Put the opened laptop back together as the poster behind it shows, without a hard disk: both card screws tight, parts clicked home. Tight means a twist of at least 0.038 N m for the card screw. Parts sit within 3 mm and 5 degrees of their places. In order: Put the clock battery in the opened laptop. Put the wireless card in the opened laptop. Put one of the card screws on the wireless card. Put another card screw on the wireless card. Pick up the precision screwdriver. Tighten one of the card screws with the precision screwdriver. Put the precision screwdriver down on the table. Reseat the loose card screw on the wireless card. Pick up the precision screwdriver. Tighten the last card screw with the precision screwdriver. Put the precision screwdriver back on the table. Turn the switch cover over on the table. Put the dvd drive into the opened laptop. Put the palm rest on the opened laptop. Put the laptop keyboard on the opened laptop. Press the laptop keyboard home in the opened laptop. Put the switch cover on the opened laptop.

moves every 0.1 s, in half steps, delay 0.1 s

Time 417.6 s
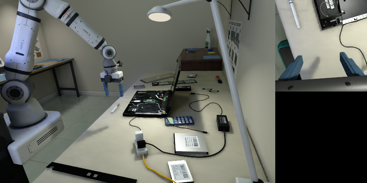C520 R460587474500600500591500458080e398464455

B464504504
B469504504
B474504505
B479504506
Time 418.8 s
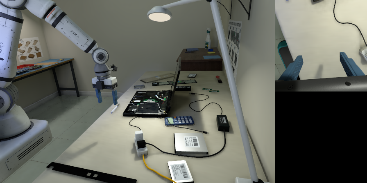C520 R455587453500600500590500457080e392464433

R513502500500498500531 B500500500
R530504499503496499500
R555510497505494498500
R576514497507492498500
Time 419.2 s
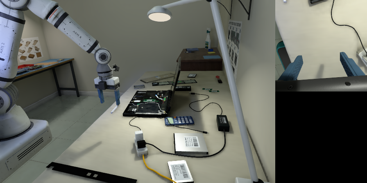C520 R460587453501600502591500458085e394464433

R592522499507488498500
R603528498508488497500
R606532497508488495500
R604532496508486495500
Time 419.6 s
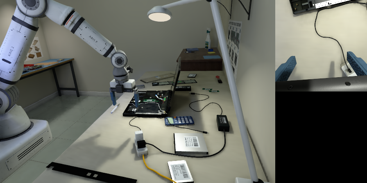C520 R480592452502600507594501466110e408472433

R593532497508488497500
R580530498508492497500
R558524498505494498500
R535516498
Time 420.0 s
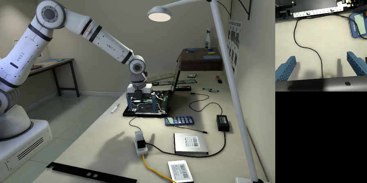C520 R499599451503599513596501473110e423484432

R515506499501498498500
hold
R500500500
hold
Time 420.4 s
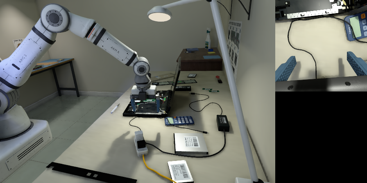C520 R502601451503599513597500475110e426487432

R502500501500502500480
R507496494500508500500
R515494484499516502500
R528494470499530502500
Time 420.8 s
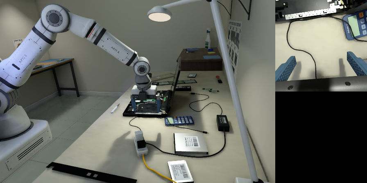C520 R503600450503599513595501469101e427488431

R539494459497544503500
R547494449496558505500
R553494445496566505500
R557496440498570506500
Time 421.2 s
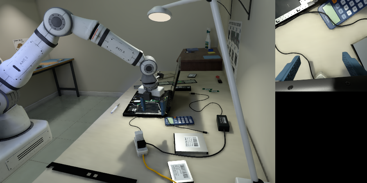C520 R511599441505599510579502439090e430491428

R560496437497574507500
R563498436495576507500
R561500435495574507500
R557502438496572505500
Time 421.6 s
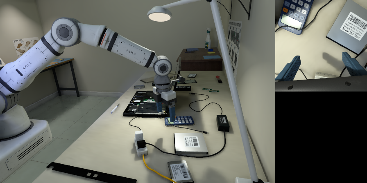C520 R524598428504600505536503407090e437500423

R557504440496570505500
R552504447496562505500
R546506451497552503500
R535506464497536501500
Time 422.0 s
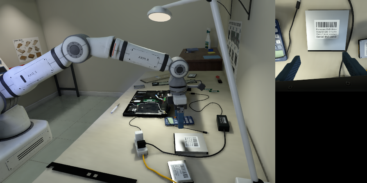C520 R537599414500600501483501401090e447518417

R522506476499520502500
R511502489500508500500
hold
hold
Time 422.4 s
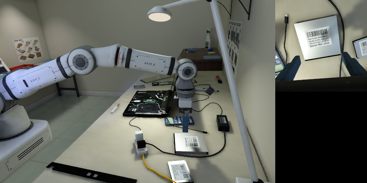C520 R540600411500600500474500403090e449525415

R499500502500500500500
R499502502500500500485
R502510501500498500500
R506524502500496500500
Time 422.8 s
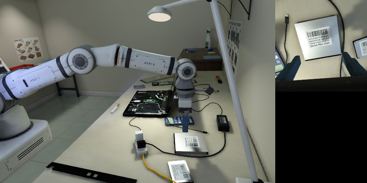C520 R540600411500600500474500403082e449525415

R510544502500492500500
R512556502500490500500
R512560502500490500500
R512558502500490500500
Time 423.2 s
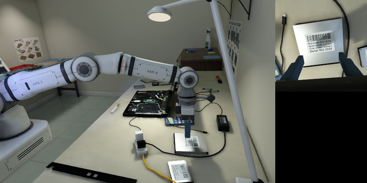C520 R542610411500600500480500402075e451532415

R508548501
R504538500500496500500
R502524501
R500518500
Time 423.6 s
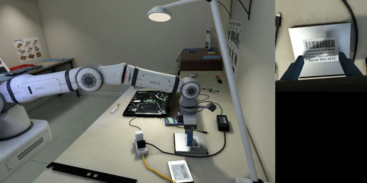C520 R544619412500600500484500401075e453542415

R500510500
R500506500
hold
hold
R497504503500502500500
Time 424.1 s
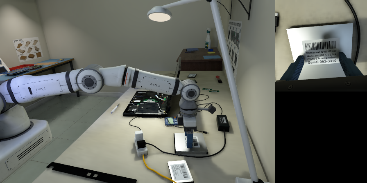C520 R544621412500600500484500401075e453544416

R491504507500504500500
R482504519500510500500
R474506529500516500500
R471506532500520500500
